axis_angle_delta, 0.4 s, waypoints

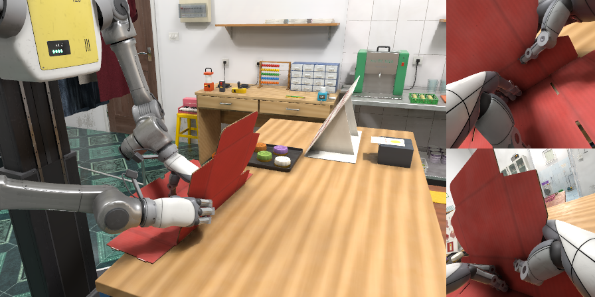R 570 -78 915, 1 88 -47, 99 6 13, 0, tips 19 53 129, 23 69 135, 7 62 134, -11 63 131. L 495 -11 868, 4 0 -100, -100 -1 -4, 102, tips 9 7 133, 25 -111 135, 7 -112 136, -11 -113 131. Base. Camera 943 -759 1366, -38 85 -35, 91 41 -1

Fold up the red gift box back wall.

right position: -0.1 -0.1 -0.1; rotation: -0.46 -0.27 0.84 1.0; thumb: -0.3 1.7 -0.9; index: -0.1 -2.4 -0.9; middle: 0.0 -0.4 -0.2; ring: 0.0 0.0 0.0
left position: 0.2 -0.2 -0.3; rotation: -0.38 -0.52 0.77 0.4; gripper: 10.3; thumb: 0.0 -0.1 0.0; index: 0.0 -0.3 -0.1; middle: 0.0 -0.3 -0.1; ring: 0.0 0.0 0.0
base: 0.0 0.0 0.0
